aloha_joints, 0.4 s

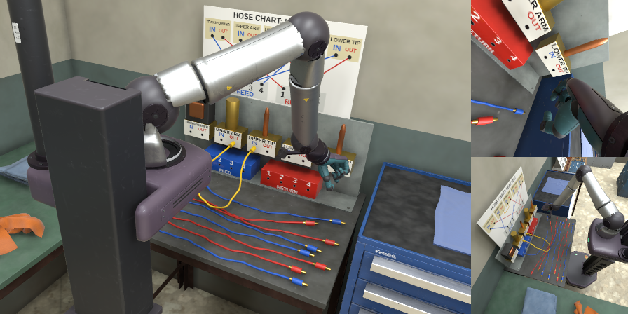R joints 44 69 21 91 26 -30 -76, 577 -306 134, 0 -45 -89, 99 -10 5, 14, tips 17 27 106, 17 68 108, 7 43 74, -10 40 66, -21 39 59. Torso joints 909. Base. Camera -553 -469 802, 80 36 -47, 44 -90 5
[0.763, 1.206, 0.360, 1.588, 0.452, -0.519, -1.318, 0.15, 0.017, 0.027, 0.106, 0.017, 0.068, 0.108, 0.007, 0.043, 0.074, -0.010, 0.040, 0.066, -0.021, 0.039, 0.059, 0.909, 0.000, 0.000, 0.000]

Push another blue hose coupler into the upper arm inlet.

[0.826, 1.436, 0.351, 1.378, 0.227, -0.468, -1.348, 0.15, 0.017, 0.026, 0.106, 0.017, 0.068, 0.108, 0.007, 0.043, 0.074, -0.010, 0.040, 0.065, -0.021, 0.039, 0.059, 0.909, 0.000, 0.000, 0.000]
